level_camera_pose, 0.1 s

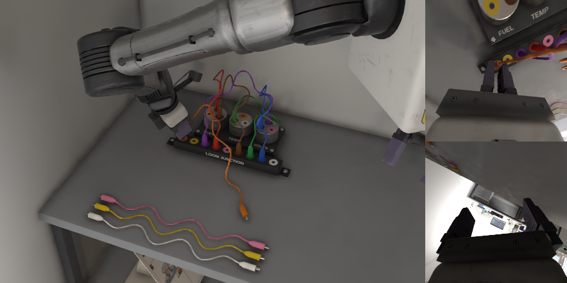R 398 844 863, -48 71 -52, 85 52 -7, 94. L -80 930 1091, 31 93 20, 55 0 -84, 11. Base. Camera 1827, 0 66 75, 100 0 0
R600711466452571448585552493094 L480732523531593520555500416011 B500500500

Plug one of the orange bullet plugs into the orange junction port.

L480733523531593520555500416000
